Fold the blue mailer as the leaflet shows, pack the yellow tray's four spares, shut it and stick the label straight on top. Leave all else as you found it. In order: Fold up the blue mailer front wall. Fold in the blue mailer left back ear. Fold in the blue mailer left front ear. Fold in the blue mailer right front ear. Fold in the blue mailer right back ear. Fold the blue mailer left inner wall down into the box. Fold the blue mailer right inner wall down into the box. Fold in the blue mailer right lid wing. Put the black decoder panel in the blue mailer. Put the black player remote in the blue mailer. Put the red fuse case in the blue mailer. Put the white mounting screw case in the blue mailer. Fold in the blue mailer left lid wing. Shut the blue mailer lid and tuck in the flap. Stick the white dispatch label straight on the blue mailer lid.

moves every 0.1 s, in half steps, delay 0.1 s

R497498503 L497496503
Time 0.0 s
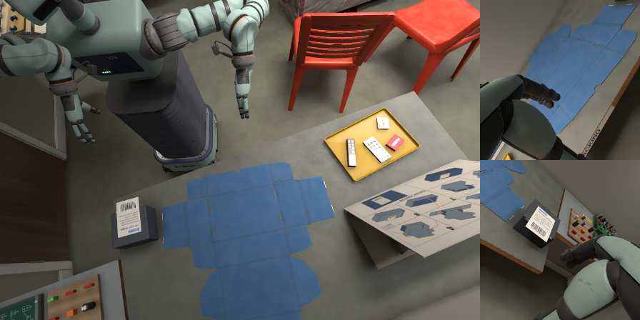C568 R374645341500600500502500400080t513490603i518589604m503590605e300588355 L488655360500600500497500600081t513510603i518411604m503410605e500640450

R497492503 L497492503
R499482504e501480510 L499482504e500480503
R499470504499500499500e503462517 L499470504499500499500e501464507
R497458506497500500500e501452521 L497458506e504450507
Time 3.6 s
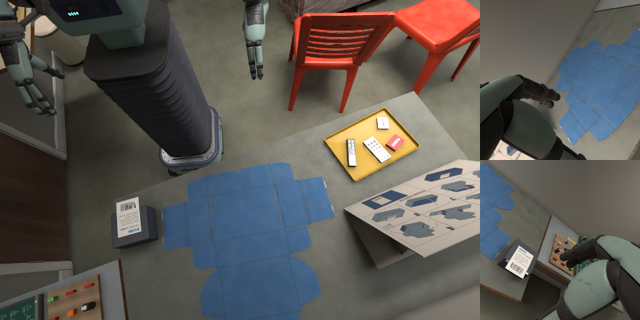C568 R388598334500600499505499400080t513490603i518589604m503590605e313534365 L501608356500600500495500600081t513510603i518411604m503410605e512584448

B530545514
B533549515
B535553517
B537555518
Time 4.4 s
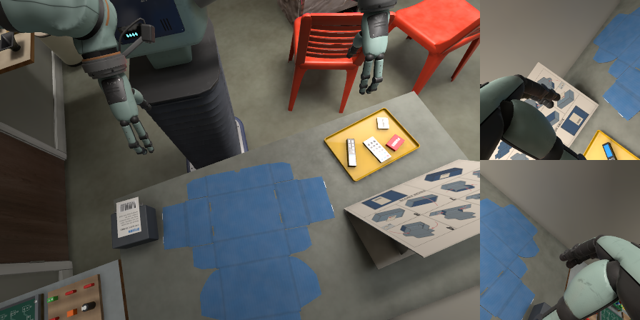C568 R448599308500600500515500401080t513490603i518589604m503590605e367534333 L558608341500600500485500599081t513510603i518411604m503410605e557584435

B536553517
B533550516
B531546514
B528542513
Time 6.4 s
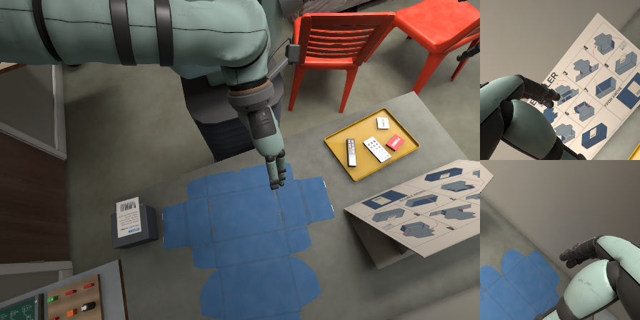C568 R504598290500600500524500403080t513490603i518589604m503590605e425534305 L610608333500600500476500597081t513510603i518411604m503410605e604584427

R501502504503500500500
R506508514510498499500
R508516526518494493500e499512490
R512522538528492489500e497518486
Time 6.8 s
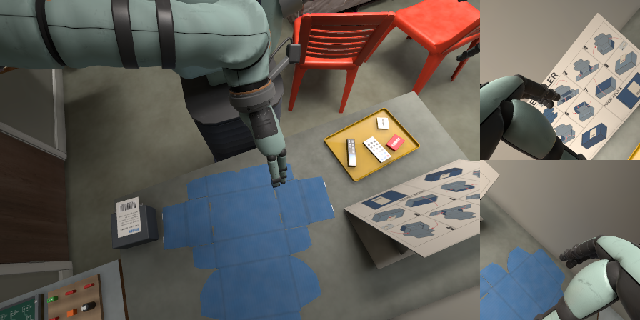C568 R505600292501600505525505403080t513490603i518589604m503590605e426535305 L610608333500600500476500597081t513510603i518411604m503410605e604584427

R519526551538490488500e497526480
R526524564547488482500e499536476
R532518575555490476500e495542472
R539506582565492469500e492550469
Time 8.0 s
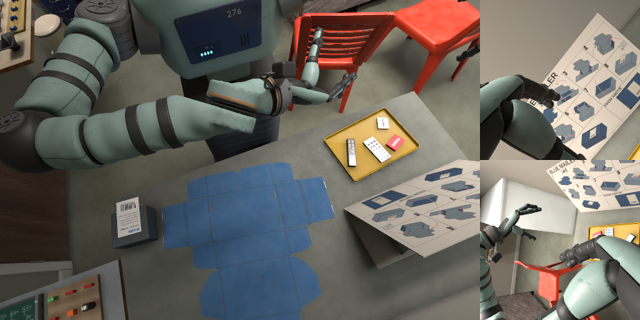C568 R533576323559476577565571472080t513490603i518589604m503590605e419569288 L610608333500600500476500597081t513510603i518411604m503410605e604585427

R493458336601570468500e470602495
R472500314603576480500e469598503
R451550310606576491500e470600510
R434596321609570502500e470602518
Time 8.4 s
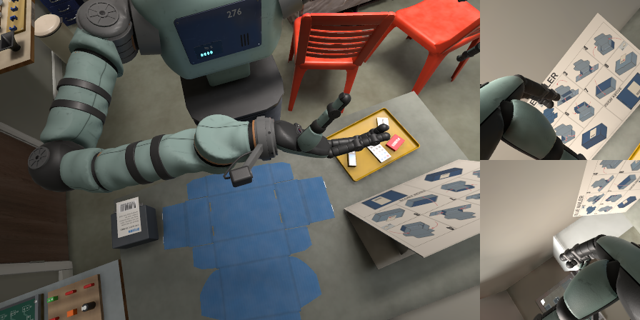C568 R531570283572431500569572491080t513490603i518589604m503590605e412589287 L610608333500600500476500597081t513510603i518411604m503410605e604585427

R421632348614562508500e473598524
R412660385622556510500e479596530
R407676420627552507500e481594535
R406680455632548503500e486588539
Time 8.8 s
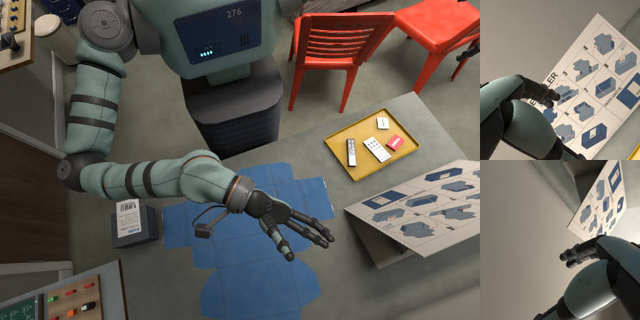C568 R513602250557473422567570525080t513490603i518589604m503590605e405610292 L610608333500600500476500597081t513510603i518411604m503410605e604585427

R404680488636550498500e490584544
R405672518637554497500e495578547
R411652540629552500500e497566545
R422626552615550502500e500554540
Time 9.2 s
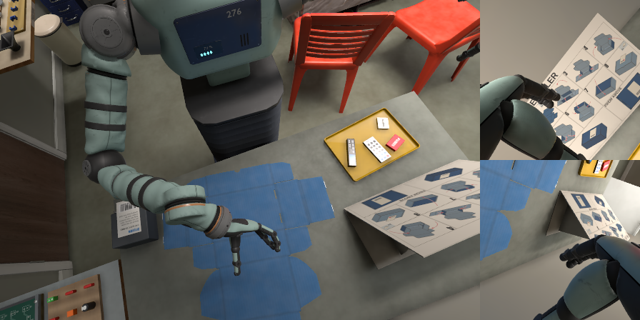C568 R492644249525559423583527548080t513490603i518589604m503590605e402628302 L610608333500600500476500597081t513510603i518411604m503410605e604585427

R434600553596544504500e501544535
R443578550579538506500e501534530
R453558546565532509500e501526524
R464542538552524508500e503520520
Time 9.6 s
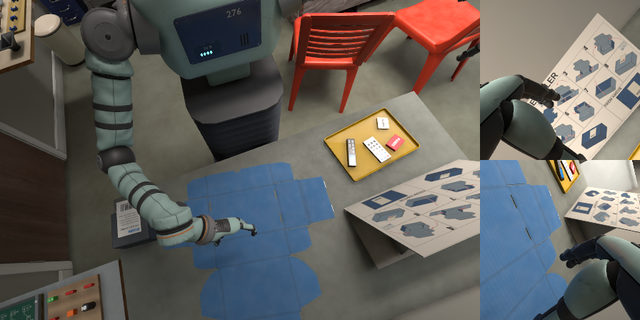C568 R478666262505596474596503529080t513490603i518589604m503590605e402639310 L610608333500600500476500597081t513510603i518411604m503410605e604585427

R474530531538518505500e503514514
R481518521524512504500e501510510
R489508511513506502500
hold
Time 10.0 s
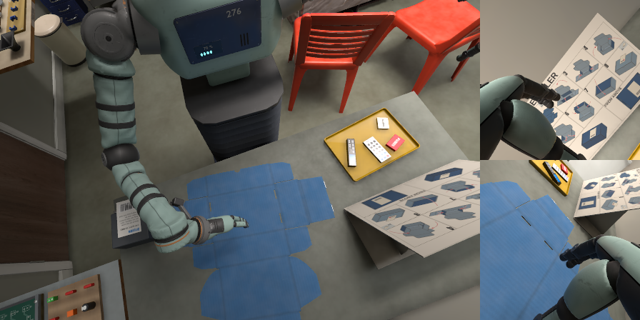C568 R473673269500600499598500517080t513490603i518589604m503590605e402642314 L610608333500600500476500597081t513510603i518411604m503410605e604585427

hold
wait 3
R496494501
hold
hold
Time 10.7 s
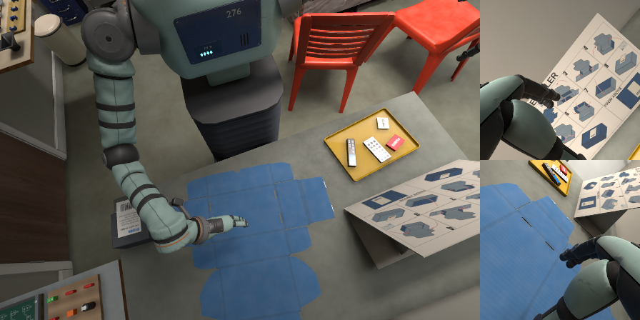C568 R473673269500600500599500517080t513490603i518589604m503590605e401643314 L610608333500600500476500597081t513510603i518411604m503410605e604585427

hold
L500500503
L504514507503496500500
L513538516506490500500e499526507
L517564523508486500500e499546507
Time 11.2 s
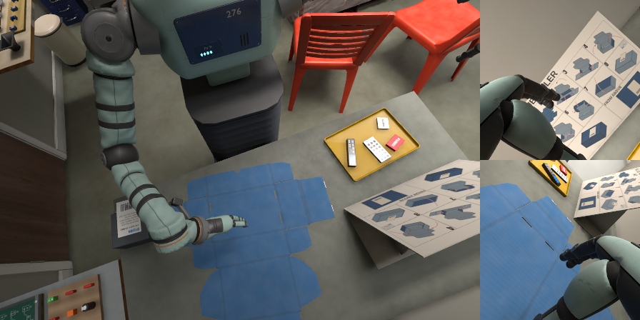C568 R472672269500600500599500517080t513490603i518589604m503590605e401642314 L611610334500600501474499597081t513510603i518411604m503410605e604585427

L515588527513482499500e494560506
L508610528517480500500e493574501
L493630524517482503500e487588498
L469640514516486502500e480598491
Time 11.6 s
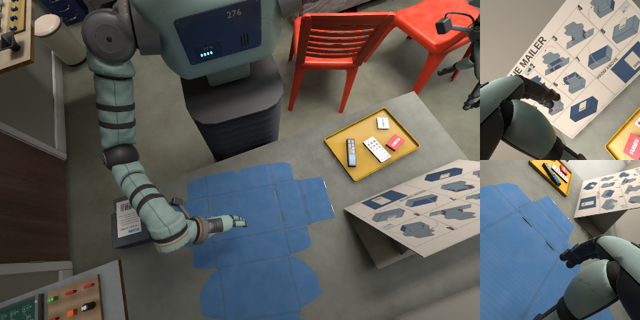C568 R473673269500600500599500517080t513490603i518589604m503590605e401643314 L614630340498599511462490592081t513510603i518411604m503410605e603599429

L441644499514490500500e475610477
L410638482511496500500e468614462
L380622464507504499500e461614449
L353598448501510499500e452608435
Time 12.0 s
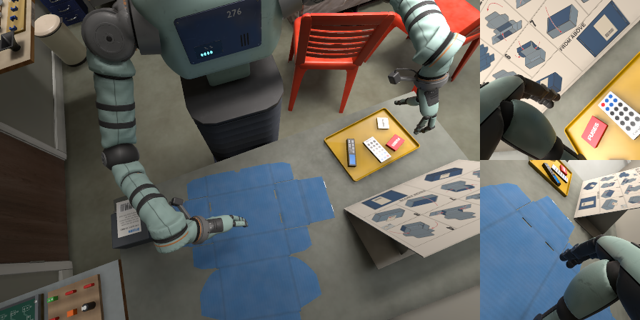C568 R473672269500600500599500517080t513490603i518589604m503590605e401643314 L602662340496598521455479587081t513510603i518411604m503410605e597622424

L335572438494516497500e444600426
L322540433486520497500e440588422
L321512438479520498500e440574419
L328488448476520498500e440558422
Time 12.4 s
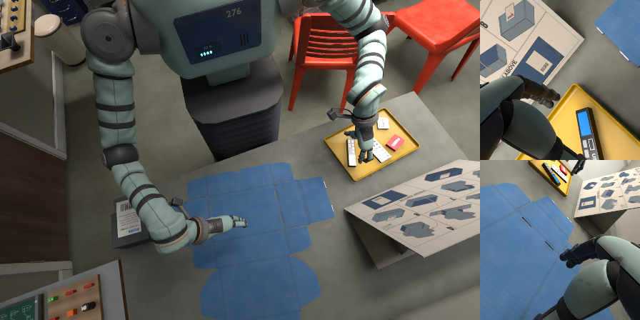C568 R472672269500600500599500517080t513490603i518589604m503590605e401642314 L567679326501598518464484592081t513510603i518411604m503410605e585645408

L343470458473520498500e444542429
L364460471473518501500e451528439
L391462483476514504500e461520452
L421468491482510504500e472512463
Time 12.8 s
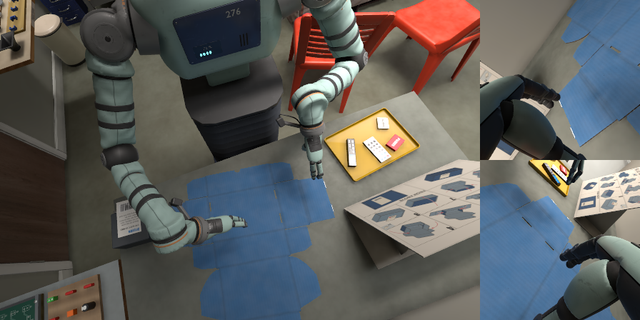C568 R472672269500600500599500517080t513490603i518589604m503590605e401642314 L533674315504600498478503597081t513510603i518411604m503410605e572655391

L452478497489508503500e483506477
L479488501e494502489
hold
hold
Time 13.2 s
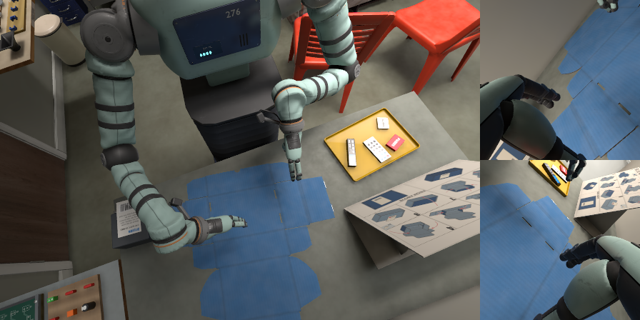C568 R472673269500600500599500517080t513490603i518589604m503590605e401643314 L520669313503599488483512598081t513510603i518411604m503410605e568657386

L501498501
hold
hold
L500496503
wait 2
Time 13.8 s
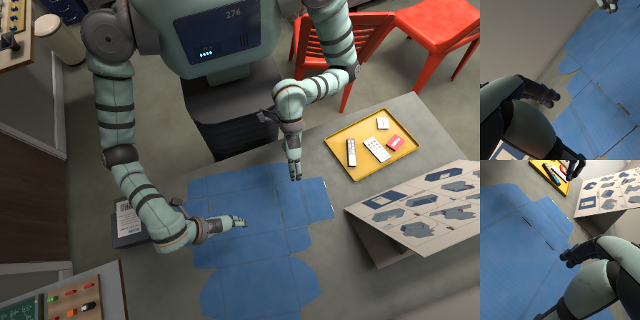C568 R472672269500600500599500517080t513490603i518589604m503590605e401643314 L521669313502599488483512598081t513510603i518411604m503410605e568657386

hold
Lm500501500
Li498500500m500516499
Li497500500m500537488
Li496500500m501547468
Li497500500m502536463
Lm501516473
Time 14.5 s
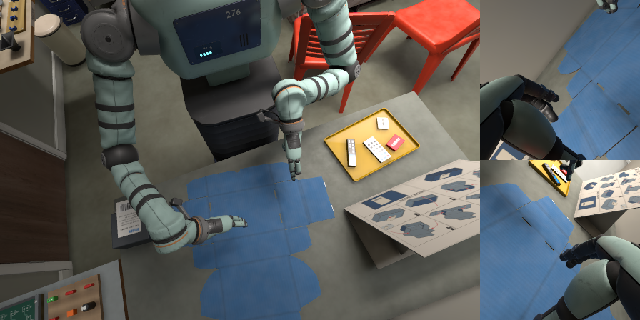C568 R472672269500600500599500517080t513490603i518589604m503590605e401643314 L521669313502599488483512598069t513510603i515411604m504447593e568657386

Li499500500m501504488
Lm500501494
Lm500500496
Rm500498500 Lm500500497
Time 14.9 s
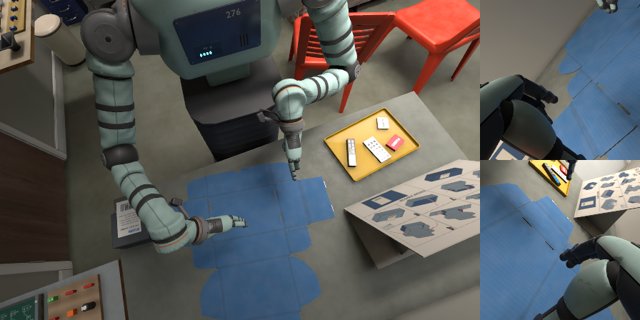C568 R472672269500600500599500517080t513490603i518589604m503590605e401643314 L521669313502599488483512598061t513511603i513411604m505463565e568657386

Ri498500500m500484499
Ri497500500m500463488
Ri496500500m501453468
Ri497500500m502464463
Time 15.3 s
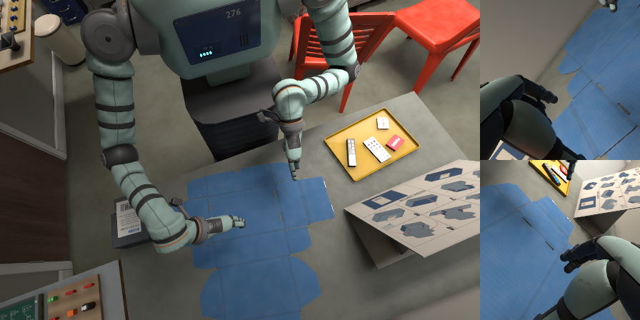C568 R472672269500600500599500517078t513490603i516589604m503572603e401643314 L521669313502599488483512598061t513511603i513411604m505463563e568657386

Rm501484473
Ri499500500m501496488
Rm500499494
Rm500500496 Li500501500
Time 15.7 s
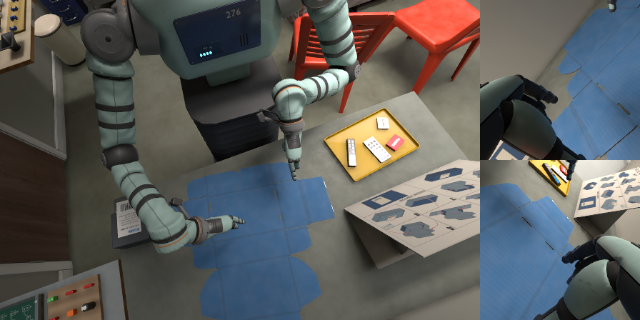C568 R472672269500600500599500517060t513489603i513589604m505537567e401643314 L521669313502599488483512598061t513511603i513411604m505463563e568657386

R500504506 L493500501t500494501i500506501
R500514508 L480504503t500491500i500510498
R501530507 L460512505t500488495i500514490
R500552506 L439522507t500487488i500513487
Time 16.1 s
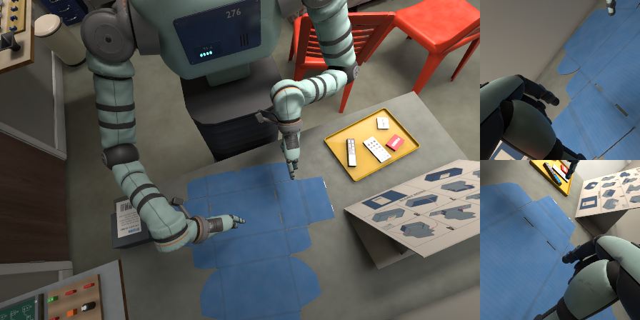C568 R472674269500600500599500517061t513489603i513589604m505537563e401643315 L519670313502599488483512598052t513505604i513418605m505463563e566658385

R499566507 L424528505t500489487i500509489e449516485
R499570504499502501500 L415532505t500494492i500503495e444514483
R500566503 L409534505499500501500t500496496i500502499e438512482
R501552501 L408534506t500498500i500502500e437510484
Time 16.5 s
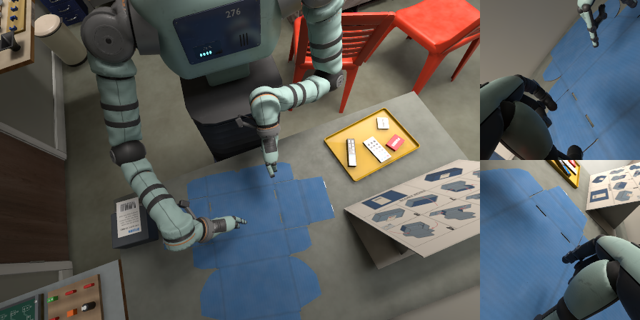C568 R472688270500600500599500517061t513489603i513589604m505537563e404648320 L503676314503599488483512598031t513491592i513432591m505463563e555662383

R501534501 L409534508t500494500i501506499m500500498e438508482
R500520503 L411534506t500498499i500501500m500500499e438504482
R499516501 L418536505t500500499i500498500m500500501e442500484
R500516500 L429538505m500500501e453496484
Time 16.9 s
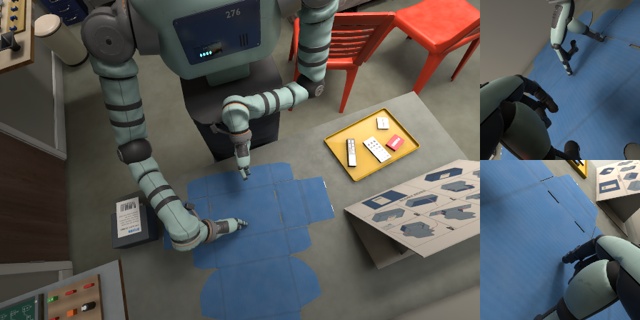C568 R472698270500600500599500516061t513489603i513589604m505537563e407650322 L482685314502599488483512598025t513487591i514436591m505463561e540663379

R501518501 L448542504
R500524503 L469544503
R500528503 L487538501
Rt500503501 L497526497
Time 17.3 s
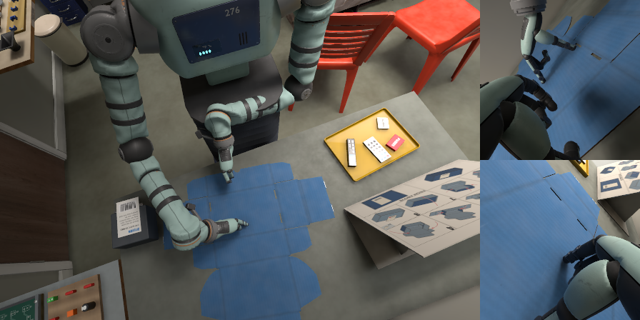C568 R472699270500600499599500516063t512487602i512589604m505537563e408650322 L470694315503599487483513598028t513488591i513433591m505463562e532663376

L503514494
Rt501504501
Rt502505502
Ri502500500
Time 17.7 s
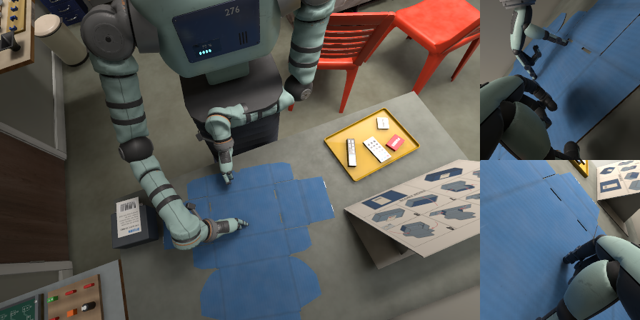C568 R473699270501600499599499516063t512487602i512589604m505537563e408650322 L469698316502599487483513598028t513488591i513433591m505463562e532663376

Rt502506502
Rt502506502
Rt502507502
L501500493
Rt502508503 L503500492
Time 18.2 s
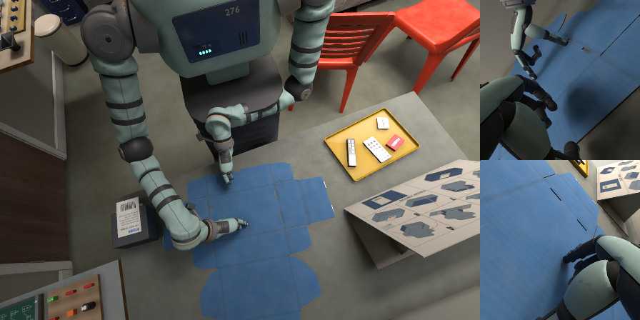C568 R473699270501600499599499516063t512487602i513590603m505537563e408650322 L469698316502599487483513598028t513488591i513433591m505463562e532663376

hold
Rt502509503i502499501
hold
Rt502509503i502498501
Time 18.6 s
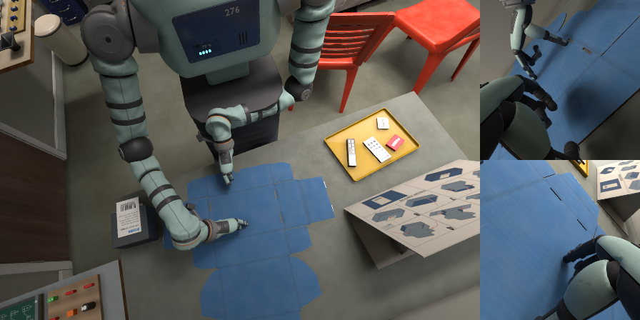C568 R472699270501600499599500516063t513487603i513590603m505537563e408650322 L470698315502599487483513598028t513488591i513433591m505463562e532662376

R499528501t502509503 L500506494
R499526501 L497518491
R496526501t502510503 L497518489
L500508489
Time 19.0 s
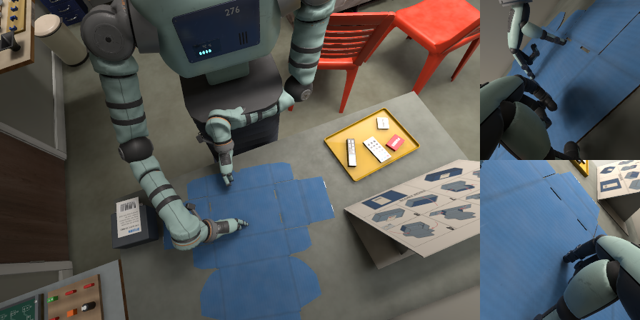C568 R472699270500600499599500516063t513488603i513590603m505537563e408650322 L469700314502599487483513598028t513488591i513433591m505463562e532662375

R496526504i502497501 L503502486e503496486
R496526507i502496501 L503500483
R496526510 L504500482
R496526513i503495502 L506500480
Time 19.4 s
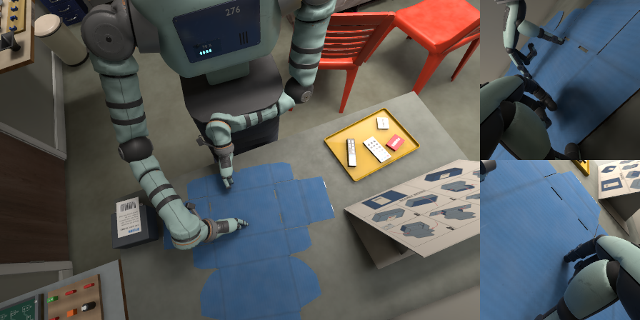C568 R472699270500600499599501516062t511489603i512591603m505537563e408650322 L469701313502599488483512598030t513490591i513433591m505463562e532662373

Rt506510503i504493502 Lt500496499
R496524507t509510503i506492503 Lt500494498
Ri507490504 L503502486t500493498
Rt512510504i507488505 Lt499492497
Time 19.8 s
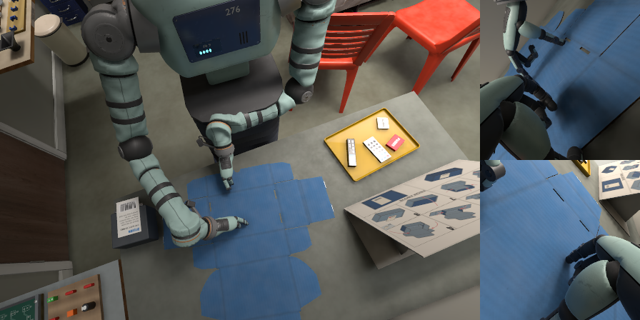C568 R472699272500600498599501516062t507489602i510591602m505537563e407651323 L469701312501599488483512598033t513493592i513433591m505463562e532661372

Rt513510504i508485505 L503498486499500499500t500491497
Rt514510504i508484505 L504492484496500499500t500490496
Rt514511504i508483505 L504484484492500497500t499490496
R496526507504498501500t514510503 L504476484489498497500t499489495
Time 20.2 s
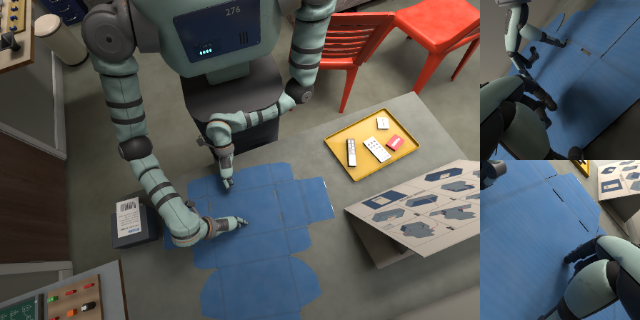C568 R472699271500600498599500516062t509489603i511590603m505537563e407651323 L469700312502599486484514598033t514494593i513432591m505463562e532662372

Rt515511503 L504468482483498497500t499488494
R494526506t515511503 L504464479479498496500t499487493
Rt516511504i508485504 L506464472483500497500t499487492e506496483
L507466462t498487492e504494476
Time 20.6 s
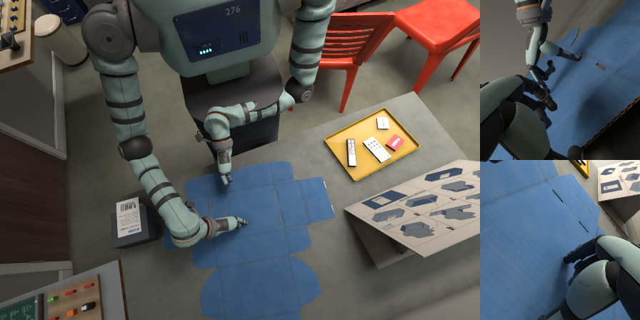C568 R472699272501600498599500516061t509489603i512589604m505537563e407651323 L469692311504597475484525595031t514491592i513432591m505463562e532662373

R496526504t518511503i508485504 L509472455e500492475
R496526501 L510480453e499492476
R496526501t518511503 L507488473499498499500t499498497e500496489
R496526504t517512503 L503492503t500502499
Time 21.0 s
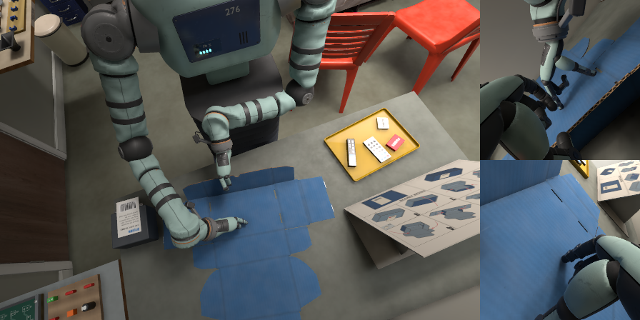C568 R472699271501600499599499517061t512489603i515589604m505537563e407651322 L470685305504596474484527595018t513478586i513432591m505463562e532661369

R494526506i504485503 L497504528t500505501
L493520547t500509504
Rt512512502 L494518540t500508504
Rt511512502i501485503 L497508517t500507503
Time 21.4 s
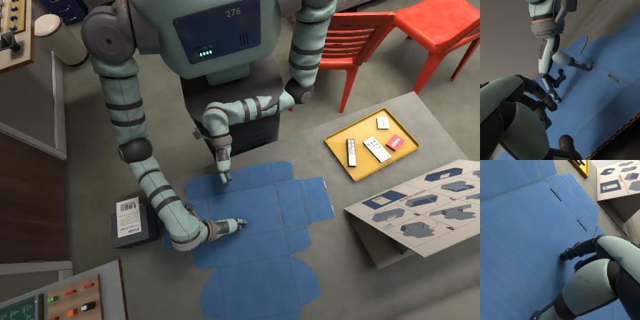C568 R472699270501600499599499517061t516489603i518589604m505537563e407650322 L470687311504596473484527595023t513484589i513432591m505463562e532662373

L499500501
Rt511513502i500485503
Rt511513503
hold
Rt511514503i500485503
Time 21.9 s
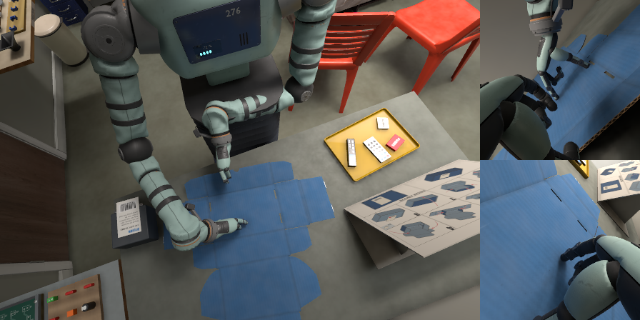C568 R472699270501600499598499517062t514488603i517589604m505537563e407650322 L469688312504596473484527595028t513488591i513432591m505463562e532662375

Rt511514503i500485503 L499498501
Ri499485503
Rt510514503
Ri499485503
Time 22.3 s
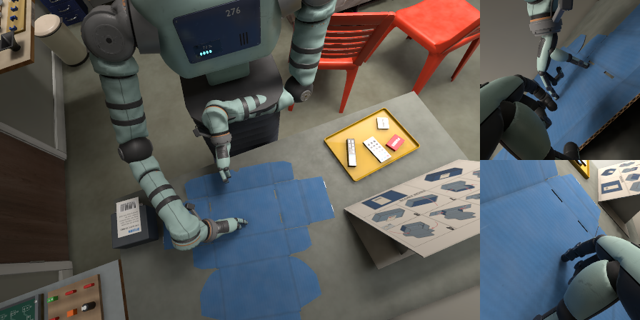C568 R472699271501600499598500518061t514489603i515589604m505537563e407650322 L469688313504596473484527595028t513489591i513432591m505463562e532662375

Ri498485503
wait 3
L518514507
R496528501i499485503 L539530514e544504510
R497528500t510515503i498485503 L563532519e568502515
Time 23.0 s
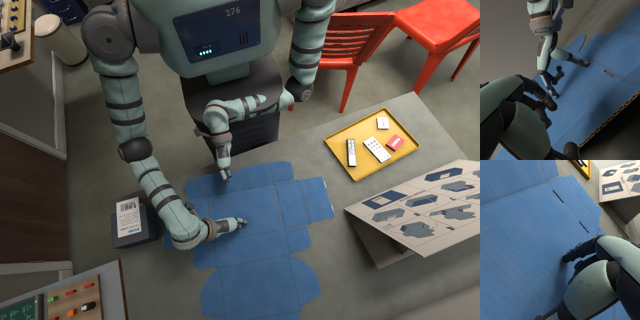C568 R472699271500600499598500518061t513489603i514589603m505537563e407650322 L471689314505596473484527595028t513489591i513432591m505463562e534663376

R496528499 L580528519e582498521
R497528500 L582524512e580492519
L574520501e569488511
L555514488e548488500
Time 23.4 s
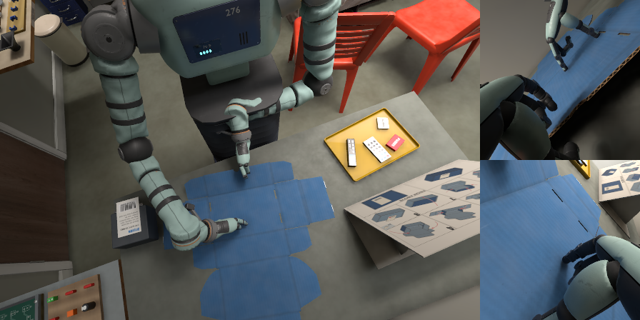C568 R472699270500600499598500518061t515489603i513588604m505537563e408650321 L486696318504596473484528595028t513489591i513432591m505463562e550662380

Rt508515504 L534508481e528490492
Rt507515504 L516498479
Rt507514503 L506488480
L503472480
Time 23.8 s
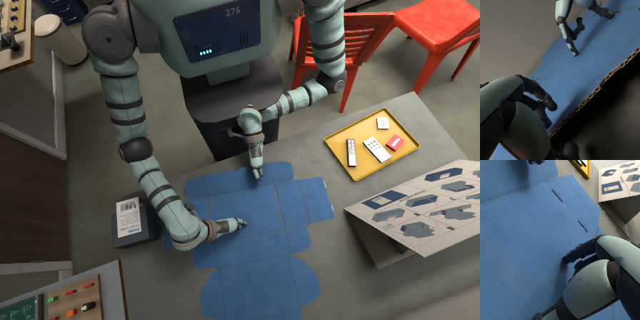C568 R472699270501600499598499518060t514489603i513588604m505537563e408650322 L495697315504596473484527595028t513489591i513432591m505463562e558660379

Rt506513503 L503458475
L505452462
L508452451e497492466
Rt506514503 L510464439t501499499e500486458
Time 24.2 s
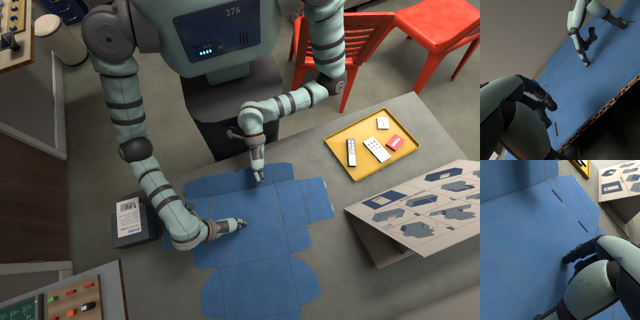C568 R472699270501600499598499518061t514489603i513588604m505537563e408650322 L496689310504596473484527595029t513489591i513432591m505463562e558659376

L512476432e499484456
Rt506513503i500486503 L512492432e502482456
Rt505513503 L510506434e502482456
Rt505512503 L512516438e502484462
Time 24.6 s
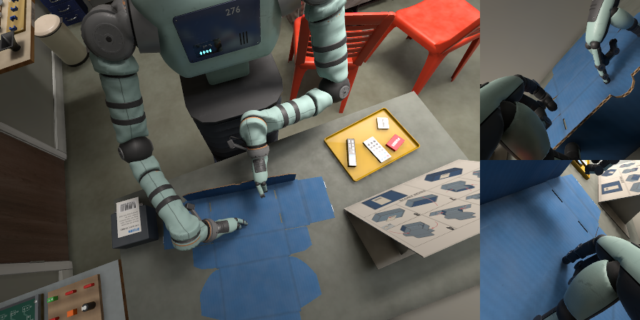C568 R472699271501600499598499518061t514489603i512588604m505537563e408650322 L498684297505596473484527595029t514489591i513432591m505463562e558656367

Rt505511503 L509524446e500486469
L507524459t499498499e500488477
L505520470e499490484
Rt504511503 L503516480
